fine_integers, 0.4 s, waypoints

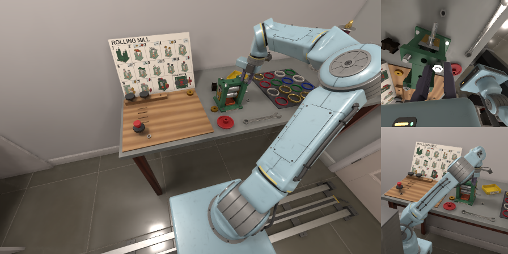R 527 -248 162, 0 0 -100, -84 -54 0, 25. Base. Camera 14 166 558, 61 -16 -78, -25 -97 0
52686,-24814,16159,27583,-14995,27,2514,0,0,0

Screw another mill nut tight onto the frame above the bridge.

53139,-24809,16271,28922,-12255,88,13,-1,-5,-1
